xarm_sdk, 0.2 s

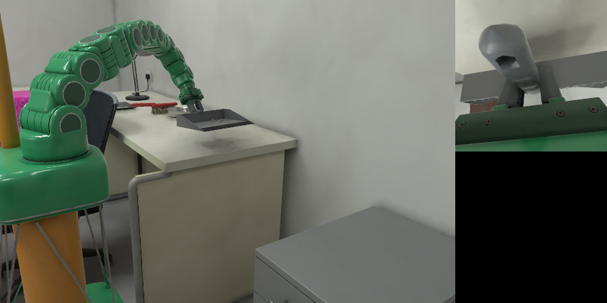R 680 321 856, 4 -66 -75, 100 5 1, 26. Camera -97 -1087 1188, 53 80 -30, 84 -55 1
arm.set_servo_cartesian([679.9, 321.3, 856.4, 179.5, 41.5, 92.4])
arm.set_gripper_position(237)

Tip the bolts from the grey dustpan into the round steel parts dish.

arm.set_servo_cartesian([680.1, 321.3, 857.1, 179.5, 41.9, 92.4])
arm.set_gripper_position(0)
